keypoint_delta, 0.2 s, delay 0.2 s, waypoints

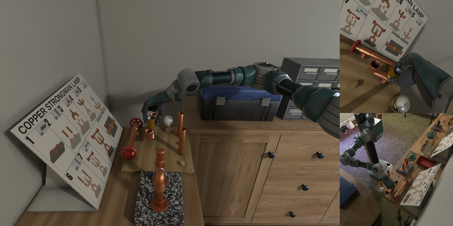R -61 417 726, -17 99 3, -97 -17 15, 25, tips 17 28 127, 21 70 128, 3 65 129, -10 40 66, -21 39 59. Base. Camera 1327, 1 46 89, 100 -3 0

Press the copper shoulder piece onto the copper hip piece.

R501430481484498500512502496t502536487i499484496m501485495r500500500l500500500 B500499500
